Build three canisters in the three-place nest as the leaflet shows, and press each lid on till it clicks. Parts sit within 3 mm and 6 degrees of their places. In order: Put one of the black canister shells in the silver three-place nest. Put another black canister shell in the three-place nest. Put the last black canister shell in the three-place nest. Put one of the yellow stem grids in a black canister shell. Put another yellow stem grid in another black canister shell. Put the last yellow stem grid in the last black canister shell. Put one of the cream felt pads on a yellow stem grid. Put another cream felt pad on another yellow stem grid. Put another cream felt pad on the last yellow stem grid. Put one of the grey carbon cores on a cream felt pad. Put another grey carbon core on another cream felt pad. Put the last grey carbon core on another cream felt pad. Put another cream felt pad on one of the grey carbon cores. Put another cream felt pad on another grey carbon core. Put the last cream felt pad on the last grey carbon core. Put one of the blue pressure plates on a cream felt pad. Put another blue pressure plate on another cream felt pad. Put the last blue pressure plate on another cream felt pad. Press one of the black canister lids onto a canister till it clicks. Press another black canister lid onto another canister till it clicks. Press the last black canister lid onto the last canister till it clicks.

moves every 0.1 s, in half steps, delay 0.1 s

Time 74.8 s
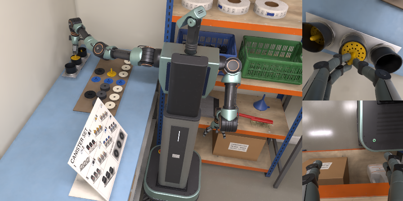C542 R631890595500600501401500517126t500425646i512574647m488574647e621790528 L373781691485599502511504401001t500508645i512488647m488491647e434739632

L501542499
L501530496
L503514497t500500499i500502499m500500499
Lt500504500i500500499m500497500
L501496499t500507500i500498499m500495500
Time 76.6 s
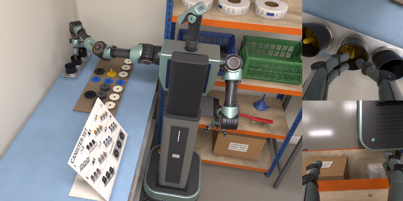C542 R631884595500600501401500517126t500425646i512574647m488574647e621784528 L373785691485599502511504401013t500516645i512485646m488486646e434736630

R501446499e499452496 L501442499e500452500
R500446500e499452496 L501444499e500452500
R501452499e499456499 L503450497e500456500
R500460497e499460501 L503458497e500460500
R500460497e499460501 L501458499e500460500
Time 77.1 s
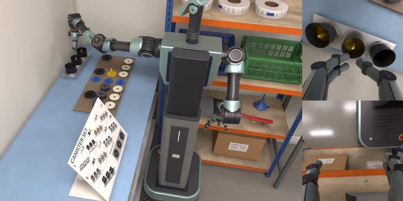C542 R631871595500600501401500517126t500425646i512574647m488574647e621772527 L373771691485599502511504401013t500516645i512485646m488486646e434724630

R501458499e500458500 L501456499e500458500
R501458499e499458501 L501456499e500458500
R501458499e499458501 L503456497e500458500
R500454500e497456500 L503452497e500456500
R501458499e499458501 L501454496e500458500
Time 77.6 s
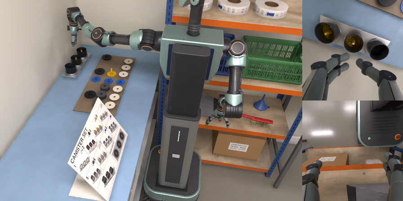C542 R631859595500600501401500517126t500425646i512574647m488574647e621760527 L373760691485599502511504401013t500516645i512485646m488486646e434713630

R501458499e500458500 L500454497e500458500
R501460499e500458500 L501456499e500458500
R501458499e499458501 L503456500e500458500
R501458499e499458501 L503456497e500458500
R501456499e499456501 L503454497e500456500
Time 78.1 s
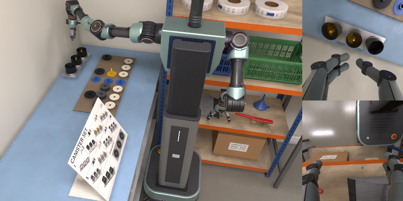C542 R631848595500600500401500517126t500425646i512574647m488574647e621749527 L373749691485599502511504401013t500516645i512485646m488486646e434702630

R501456499e499456499 L503454497e500456500
R501456499e499456501 L501454499e500456500
R501456499e499456499 L501452499e500456500
R501458499e499458501 L503454497e500458500
R501456499e499458499 L503454497e500458500
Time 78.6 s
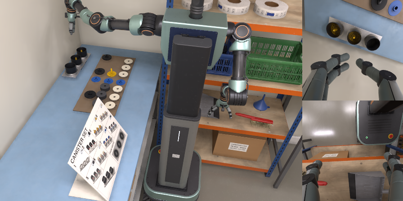C542 R631837595500600501401500517126t500425646i512574647m488574647e622737527 L373737691485599502511504401013t500516645i512485646m488486646e434690630

R501458499e499460501 L503456497e500458500
R501462499e499460501 L503460497e500460500
R501470499e497462506 L501468499e501462499
R500478500e497472506 L501476499e500472500
R500486500e499484501 L503484497e500484500
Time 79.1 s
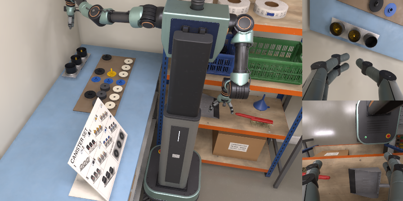C542 R631827595500600500401500517126t500425646i512574647m488574647e621726528 L373727691485599502511504401013t500516645i512485646m488486646e434679630

hold
hold
hold
hold
L514504500t500504500i500496500m500496500
L530516502501500501500
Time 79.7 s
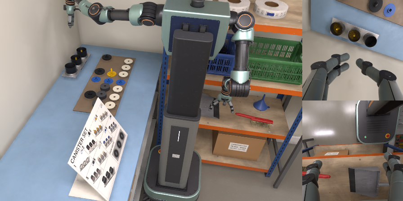C542 R631825595500600501401500517126t500425646i512574647m488574647e621724528 L373725691485599502511504401013t500516645i512485646m488486646e434677630

L542526501500500503500
L552532500500500503500
L568542498499500501500
L581552494494500500500
L589560489493498498500
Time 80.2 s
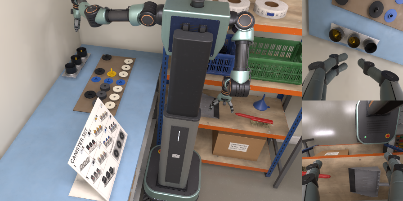C542 R631825595500600500401500517126t500425646i512574647m488574647e621724528 L382732692482598502511504401021t500519645i512482647m488482646e429675619

L591566485492498497500
L590568478492498500500
L587568472493500501500
L583566468497500506500
L583568462500500506500
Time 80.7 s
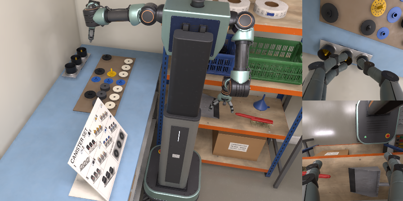C542 R631825595500600500401500517126t500425646i512574647m488574647e621724528 L407752687481598494512496401021t500519645i512482647m488482646e428675614

L579566458503500509500
L579568452507502510500
L575568448507502510500
L570568443503502509500
L565564446
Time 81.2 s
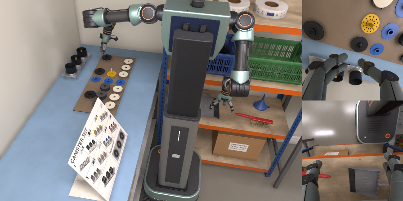C542 R631825595500600500401500517126t500425646i512574647m488574647e621724528 L428770676473596497511500401021t500519645i512482647m488482646e428678608

L552554450499500504500
L540546455
R503500500 L529536467
L517522481
L509510492499500501500
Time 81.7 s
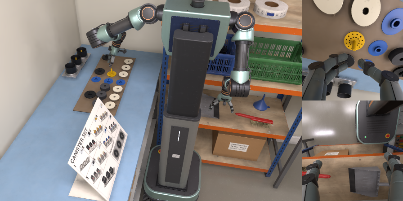C542 R631825595500600501401500517126t500425646i512574647m488574647e621724528 L440785664470595497511500401021t500519645i512482647m488482646e434698596

L503500497
hold
hold
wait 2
L501500501
hold
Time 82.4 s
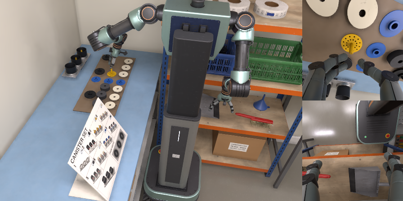C542 R631825595500600501401500517126t500425646i512574647m488574647e621725528 L441786663469595496511500401021t500519645i512482647m488482646e436701595

hold
hold
L503510497
L501524496t500497500i500504500m500504500
L501532496t500496500i500505500m500505500
